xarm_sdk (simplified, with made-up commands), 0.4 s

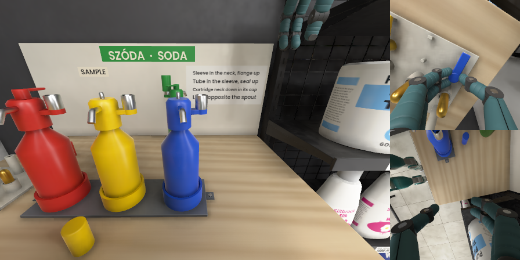R 497 -193 366, 0 1 -100, 98 -18 0, 59, tips 0 -39 145, 12 38 147, -12 37 147. L 453 627 37, 0 0 -100, -39 92 0, 12, tips 0 15 145, 12 -13 146, -12 -14 146. Base. Camera 201 -1 301, 93 -1 -37, -1 -100 0
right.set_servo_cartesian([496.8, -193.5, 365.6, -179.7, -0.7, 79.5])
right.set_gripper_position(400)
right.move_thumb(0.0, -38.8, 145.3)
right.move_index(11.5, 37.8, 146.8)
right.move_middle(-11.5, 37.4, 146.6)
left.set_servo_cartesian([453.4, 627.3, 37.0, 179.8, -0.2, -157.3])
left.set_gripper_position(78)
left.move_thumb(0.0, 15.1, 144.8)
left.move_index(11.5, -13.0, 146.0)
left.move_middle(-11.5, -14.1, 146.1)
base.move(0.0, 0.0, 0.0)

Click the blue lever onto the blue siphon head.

right.set_servo_cartesian([496.5, -193.4, 366.0, -179.8, -0.7, 79.5])
right.set_gripper_position(402)
right.move_thumb(0.0, -38.8, 145.4)
right.move_index(11.5, 37.3, 146.6)
right.move_middle(-11.5, 37.8, 146.6)
left.set_servo_cartesian([454.6, 620.7, 111.6, 179.6, -0.5, -158.8])
left.set_gripper_position(2)
left.move_thumb(0.0, 1.4, 138.8)
left.move_index(11.5, -1.8, 141.7)
left.move_middle(-11.5, -2.3, 141.8)
